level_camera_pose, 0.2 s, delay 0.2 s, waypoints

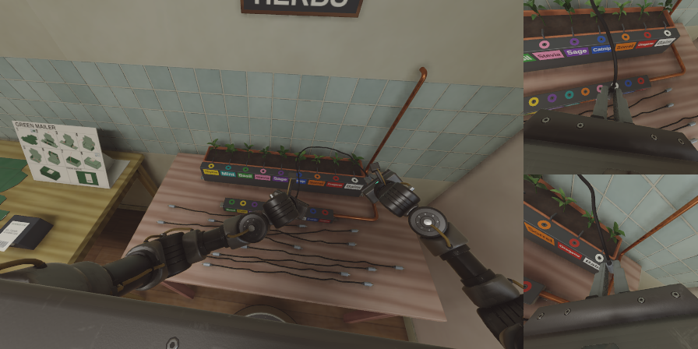R 401 599 462, 13 58 80, 72 -62 33, 11. L 115 620 379, 32 74 59, 86 3 -51, 11. Base. Camera 803, 0 78 63, 100 0 0
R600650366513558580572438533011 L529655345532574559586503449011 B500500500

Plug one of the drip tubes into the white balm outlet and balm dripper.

R601656379485552584590472534000 L539667353546561565581501442001
